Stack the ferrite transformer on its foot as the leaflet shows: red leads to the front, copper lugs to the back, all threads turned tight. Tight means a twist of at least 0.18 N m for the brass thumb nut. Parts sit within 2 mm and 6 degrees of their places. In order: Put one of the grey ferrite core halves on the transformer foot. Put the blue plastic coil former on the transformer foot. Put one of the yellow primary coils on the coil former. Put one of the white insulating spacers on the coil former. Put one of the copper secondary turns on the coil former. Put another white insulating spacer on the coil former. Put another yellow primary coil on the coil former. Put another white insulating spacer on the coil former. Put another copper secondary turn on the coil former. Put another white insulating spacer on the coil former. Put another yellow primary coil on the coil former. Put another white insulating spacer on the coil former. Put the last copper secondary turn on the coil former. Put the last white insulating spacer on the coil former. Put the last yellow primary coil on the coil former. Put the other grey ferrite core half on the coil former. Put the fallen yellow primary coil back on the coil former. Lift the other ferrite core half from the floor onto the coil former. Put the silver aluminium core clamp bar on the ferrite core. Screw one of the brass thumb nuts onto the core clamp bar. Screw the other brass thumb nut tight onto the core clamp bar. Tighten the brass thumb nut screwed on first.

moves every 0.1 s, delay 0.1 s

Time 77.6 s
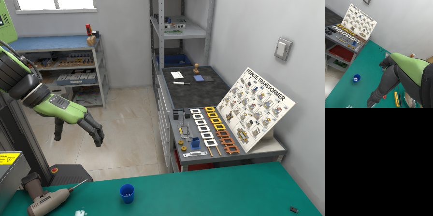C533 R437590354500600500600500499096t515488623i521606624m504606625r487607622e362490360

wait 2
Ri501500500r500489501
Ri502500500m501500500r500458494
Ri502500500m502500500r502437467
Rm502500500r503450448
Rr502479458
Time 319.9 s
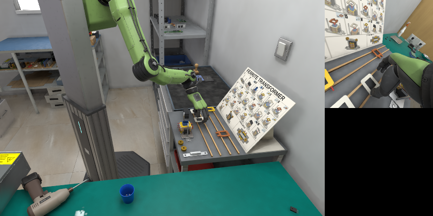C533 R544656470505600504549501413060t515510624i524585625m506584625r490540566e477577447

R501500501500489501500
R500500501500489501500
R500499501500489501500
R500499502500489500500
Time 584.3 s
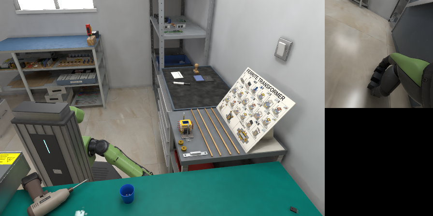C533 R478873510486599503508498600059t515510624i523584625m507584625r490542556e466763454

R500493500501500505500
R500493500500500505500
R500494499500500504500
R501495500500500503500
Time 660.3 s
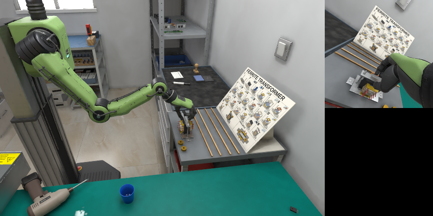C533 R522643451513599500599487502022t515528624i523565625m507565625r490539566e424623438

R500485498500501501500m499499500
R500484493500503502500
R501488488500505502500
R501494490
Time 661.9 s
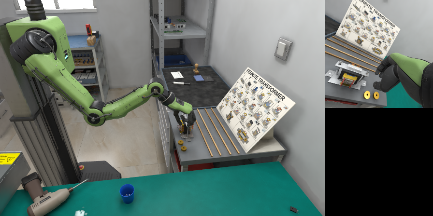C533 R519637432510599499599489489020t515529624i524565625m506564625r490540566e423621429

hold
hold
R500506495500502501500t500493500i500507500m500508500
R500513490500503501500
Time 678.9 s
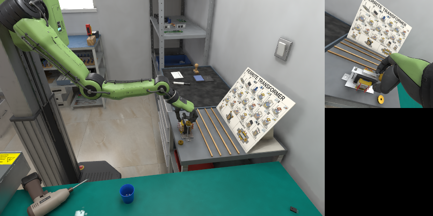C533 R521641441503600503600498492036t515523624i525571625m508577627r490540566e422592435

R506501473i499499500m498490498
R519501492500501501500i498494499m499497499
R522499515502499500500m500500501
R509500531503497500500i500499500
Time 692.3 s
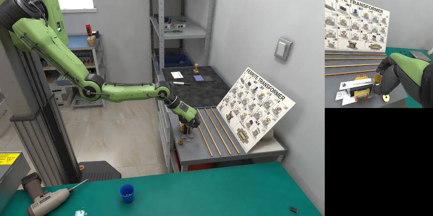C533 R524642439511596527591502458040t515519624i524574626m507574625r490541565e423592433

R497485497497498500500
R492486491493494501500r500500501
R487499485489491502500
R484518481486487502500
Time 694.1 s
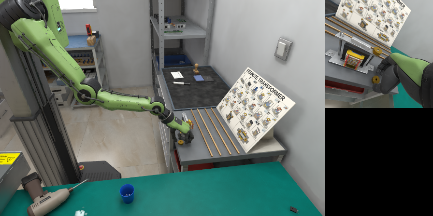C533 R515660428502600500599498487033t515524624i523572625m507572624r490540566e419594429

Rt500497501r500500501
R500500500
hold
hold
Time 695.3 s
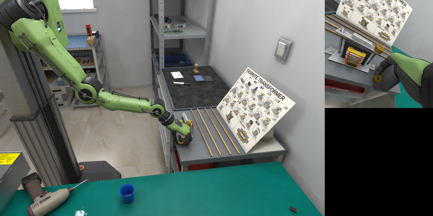C533 R515662428502600500599498487021t515527625i524562626m507563626r490540566e420594429

Rt501514497i499492498m499497498r500500498
Rt501517496i499491498m499496497r500500497
hold
R500500500m500495498r500500497
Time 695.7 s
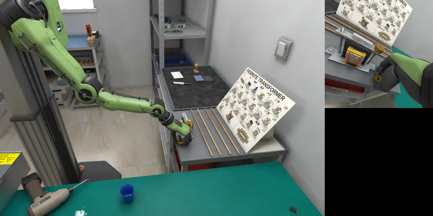C533 R515662428502600500599498487017t515529624i524560626m506563625r490540564e420594429

Rr500500497
Ri498491497
Rt502514497r500500497
Rr500498500
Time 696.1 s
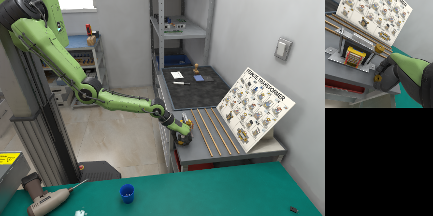C533 R515662428502600500599498487017t514529624i524560626m506563625r490540560e420594429

hold
Rm500494498
Rr500499502
Rr500499502
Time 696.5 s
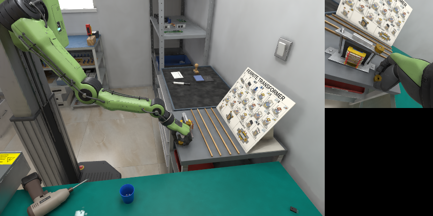C533 R515662428502600500599498487017t514530625i524560626m506563625r490538562e420594429

hold
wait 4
R500493500
R500484501500500499500
R501474502499499499500
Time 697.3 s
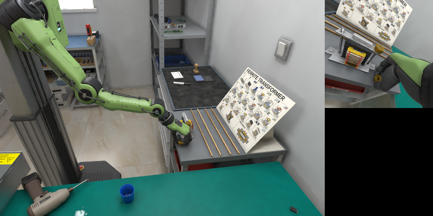C533 R515660428502600500599498487017t514529625i524560626m506563625r490537563e419594429

R501467505
R502460510499498500500
R503457514499496501500
R504456516499496501500
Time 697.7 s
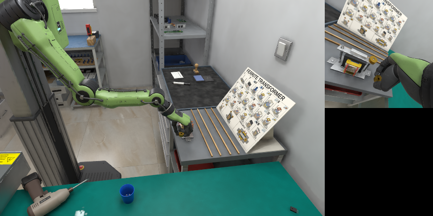C533 R516645431503600499599497490017t515529625i524559626m506563625r490537563e417595430

R504459517500496500500
R503473517500496500500
R503489516501496500500
R502504510
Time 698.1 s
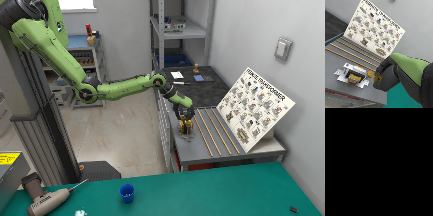C533 R517631438502600499600498496017t515529625i524559626m506563625r490537563e420594434

R501513503500499500500
R500511500
hold
hold
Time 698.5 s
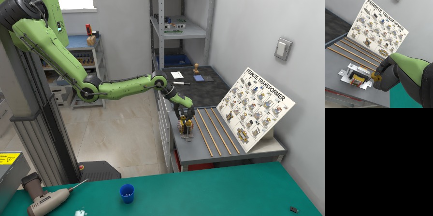C533 R518634439502600499600498497017t515529625i524559626m506563625r490537563e420594434

hold
B500500505
B500500519
R500500501 B500500535
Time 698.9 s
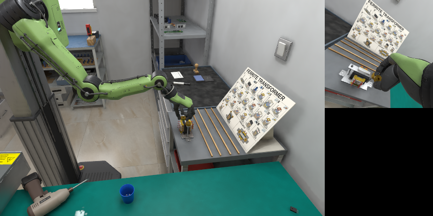C533 R519634442502600499600498499017t515529625i524559626m506563625r490537563e421594436

R500500502 B500500542
R500500502 B500500537
B500500520
hold
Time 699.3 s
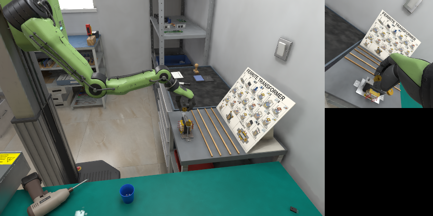C533 R521635461502600499599498510017t515529625i524559626m506563625r490537563e424594443

R499499497
hold
R500500501
hold
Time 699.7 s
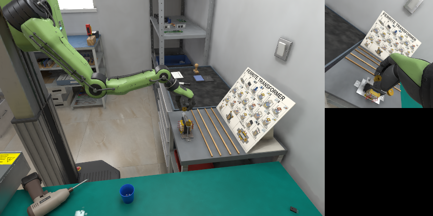C533 R521634459502600499600498509017t515529625i524559626m506563625r490537563e424594442

hold
hold
R500502504500499500500
R500504509500498500500
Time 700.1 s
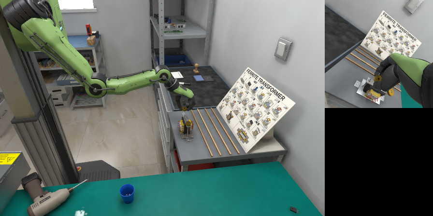C533 R521635460502600499599498510017t515529625i524559626m506563625r490537563e424594443

R501506509500498500500
R501506505
R500504502500499500500
R500502500
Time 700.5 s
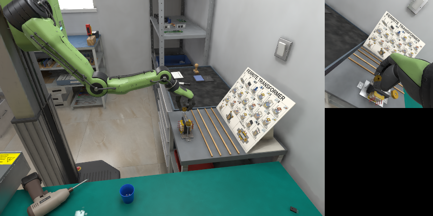C533 R521637462502600499599498512017t515529625i524559626m506563625r490537563e425594444

hold
R500500500
hold
hold
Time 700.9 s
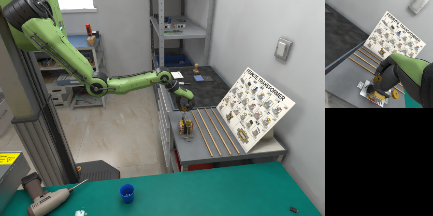C533 R521637463502600499599498512017t515529625i524559626m506563625r490537563e425594444

hold
R500500501502502501500
R500501501503504501500
R500501501
R500502500501501500500
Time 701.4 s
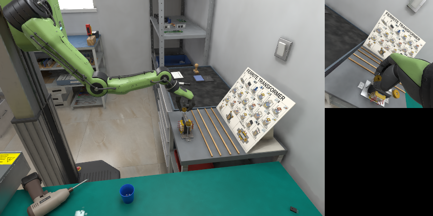C533 R521638463502600502600498509017t515529625i524559626m506563625r490537563e425594444

hold
R500501500
hold
hold
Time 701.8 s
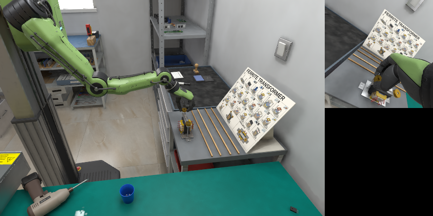C533 R521638463502600502600498508017t515529625i524559626m506563625r490537563e425594444

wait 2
R499500500499499500500
R500501500
R500502500500500500500
R500503500
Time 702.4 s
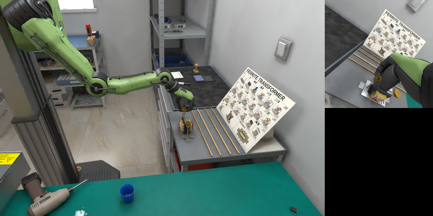C533 R521639463502600502600498509017t515529625i524559626m506563625r490537563e425594444

R499505500
R500506500
R500506500
R500504500
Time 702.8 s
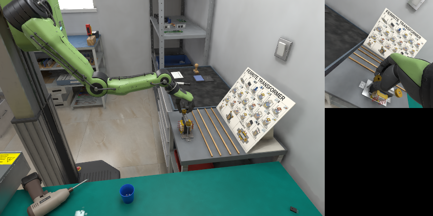C533 R521641463502600502600498509017t515529625i524559626m506563625r490537563e425594444

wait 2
Rt501510497i499494498m500495498r500499501
Rt500504499i500498499m500498499r500499500
Rt500499500i500501500m500501500r500501500
Rt500498500i500502500m500502500r500501499
Rt500497500i499503500m500503500
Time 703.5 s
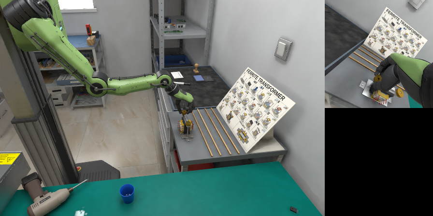C533 R521642463502600502600498509020t515528625i524561626m506564625r490537563e425594444

Rt500496500i500504500m500504500
Rt500496500i500509500m500506500r500501502
Ri500507500m500503500r500502503
hold
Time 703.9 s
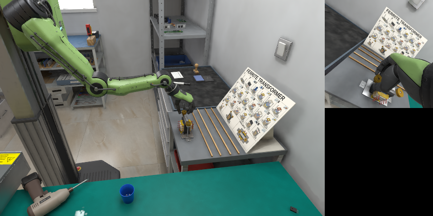C533 R521642463502600502600498509030t514524625i524568626m506570625r490538564e425594444

Rt501500500
R500500503500499500500r500501501
R498499512500497500500
R495499521500495500500
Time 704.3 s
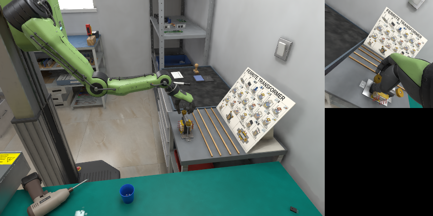C533 R521642464502600502599498510032t515523625i524570626m506570625r490540566e425594445

R489499516500496500500i500499500
R485500503
R491501487498501500500
R501500475497502499500
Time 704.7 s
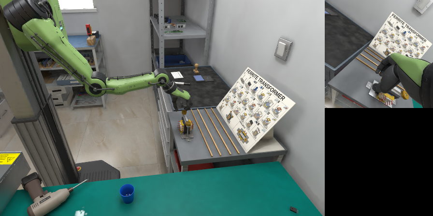C533 R517642468501600502599498515031t515523625i524570626m506570625r490540566e421596447

R507501468496503500500
R508502468496503500500m498491498
R513501482498502500500m499492498
R517500502501500500500i498495499m500498500
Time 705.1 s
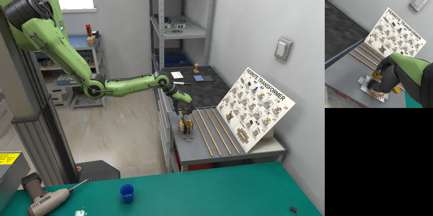C533 R520642457502600496599498511032t515523625i524572626m506570625r490540566e424595442

R514498524503498501500m500501500
R503500534504497501500
R485500526504498500500i500501500
R474499510502499500500t504506499
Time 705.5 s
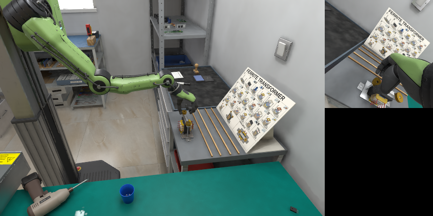C533 R523642467501600501599498514034t514520625i523569625m506569625r490540566e425593447

R481500491499500500500t501502499
R496500477497502499500
R505502469496503500500
R508502469496503500500m498490498
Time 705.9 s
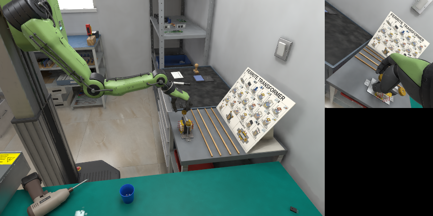C533 R518641463503600499599497513036t515524624i524572626m508578627r490540566e421596443

R513501483i499495499m499492498
R518500502501500500500i499494499m500498500
R514499523503498501500i500499500m500501500
R503500534504497501500
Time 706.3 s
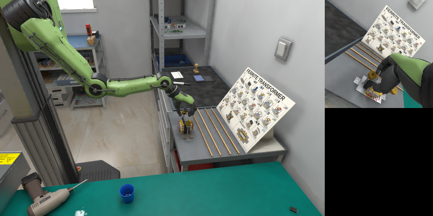C533 R524642459502600498599498512030t515524624i523569625m506568625r490540566e427592444

R485500527504498500500
R474499511502499500500t504506500
R480500490499500500500t501502500
R496500477497502499500
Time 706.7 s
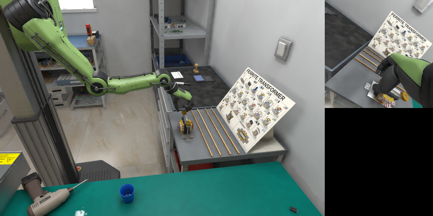C533 R517642468501600502599498514031t515524624i523570625m506571625r490540566e421596446

R506502469496503500500
R508502468496503500500m498490498
R513501482m499492498
R518500503501500500500i499494499m500499500
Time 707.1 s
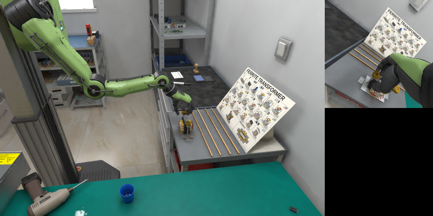C533 R520642457502600496599498511031t515524624i524572626m506569625r490540566e423595442

R514499524503498501500i500499500
R503500534504497501500
R485499526504498500500
R474499511502499500500m500501500
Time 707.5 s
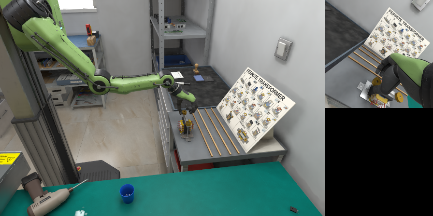C533 R523642467502600501599498514034t514521624i524570625m506569625r490540566e425593447

R480501490499500500500
R496500477497502499500
R506501469496503500500m499496499
R509502468496503500500m498490498
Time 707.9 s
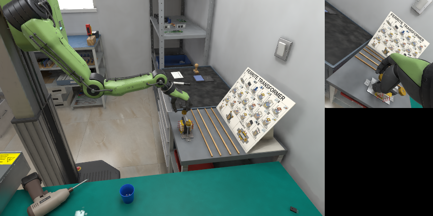C533 R518641463503600499599497513036t515524624i524571626m507578627r490540566e421596443

R513501482m499492498
R517500503501500500500i499495499m500498500
R514499524503498501500m500501500
R505500532504497501500m500502501
